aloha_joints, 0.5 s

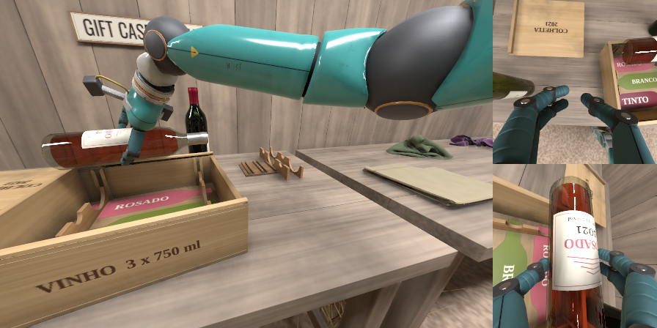R joints 81 18 -54 70 -121 55 -135, 612 153 171, 45 57 -68, 78 12 62, 67, tips 0 -45 145, 12 39 147, -12 39 147. L joints 71 102 -51 111 -85 73 -58, 465 419 269, 42 0 -91, 0 -100 0, 17, tips 0 17 145, 12 -17 147, -12 -17 147. Torso joints 481. Base. Head -14 21. Camera 199 -22 256, 91 -22 -35, -23 -97 0
[1.245, 1.784, -0.888, 1.938, -1.487, 1.270, -1.017, 0.13, 0.000, 0.017, 0.145, 0.012, -0.017, 0.147, -0.012, -0.017, 0.147, 1.419, 0.316, -0.936, 1.229, -2.119, 0.954, -2.361, 0.53, 0.000, -0.045, 0.145, 0.012, 0.039, 0.147, -0.012, 0.039, 0.147, 0.481, 0.000, 0.000, 0.000, -0.237, 0.358]

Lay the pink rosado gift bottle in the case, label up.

[1.243, 1.785, -0.889, 1.940, -1.488, 1.268, -1.016, 0.13, 0.000, 0.017, 0.145, 0.012, -0.017, 0.146, -0.012, -0.017, 0.147, 1.336, 0.285, -0.976, 1.158, -2.128, 0.832, -2.423, 0.41, 0.000, -0.009, 0.137, 0.012, 0.013, 0.141, -0.012, 0.012, 0.141, 0.481, 0.000, 0.000, 0.000, -0.236, 0.358]
